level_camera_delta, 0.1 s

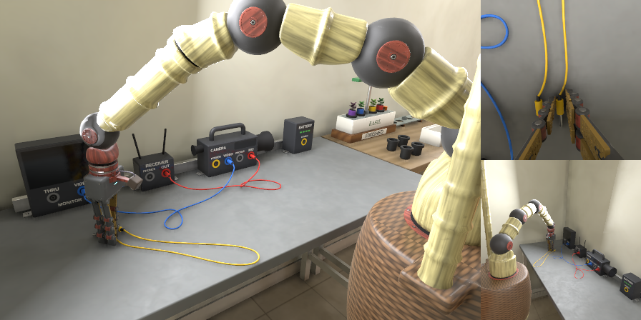R -321 508 704, -5 100 1, -21 0 -98, 19. Base. Camera 529, 1 39 92, 100 -2 0

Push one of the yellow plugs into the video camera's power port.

R501501501501500500481
